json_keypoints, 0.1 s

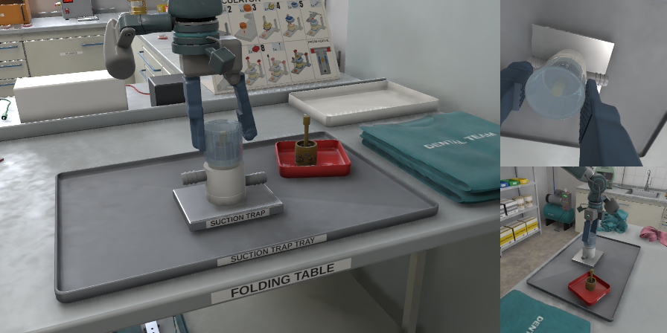R 724 158 125, 0 0 -100, 38 93 0, 60. Base. Camera 142 516 379, 73 -55 -40, -62 -79 -3
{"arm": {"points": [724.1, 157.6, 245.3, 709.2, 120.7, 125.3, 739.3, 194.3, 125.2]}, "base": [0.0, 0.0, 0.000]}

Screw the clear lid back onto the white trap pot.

{"arm": {"points": [734.6, 148.5, 243.6, 708.4, 126.4, 123.4, 762.8, 170.1, 123.8]}, "base": [-0.1, 0.0, 0.000]}
